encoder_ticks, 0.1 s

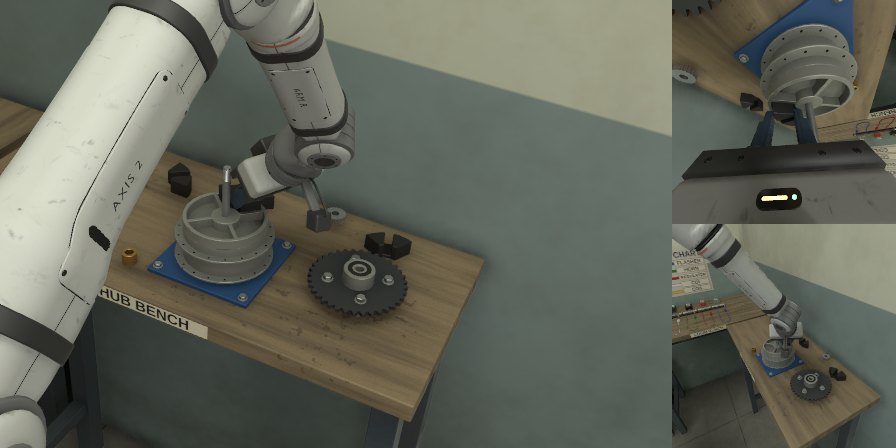R joints -11 49 95 67 39 -120, 658 249 922, 15 62 -77, -97 23 0, 28. Torso joints 566. Camera -81 -366 1581, 69 43 -59, 59 -80 11
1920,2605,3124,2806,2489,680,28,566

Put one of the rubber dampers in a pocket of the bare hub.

1919,2613,3121,2806,2485,679,23,566
